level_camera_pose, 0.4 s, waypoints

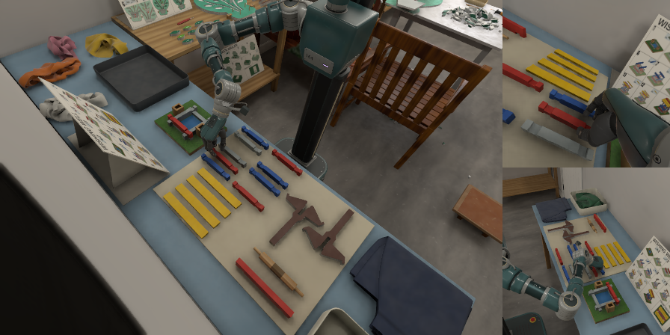R -79 782 614, 16 98 -16, -71 0 -71, 12, tips 15 28 125, 15 66 126, 7 44 74, -9 41 66, -22 39 59. Base. Camera 835, 5 82 57, 100 -6 0
R480695404516598484429500429012t500500500i500500500m500500500r500500500l500500500 B500500500

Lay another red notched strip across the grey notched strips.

R480701404515598485429500429012i500499500
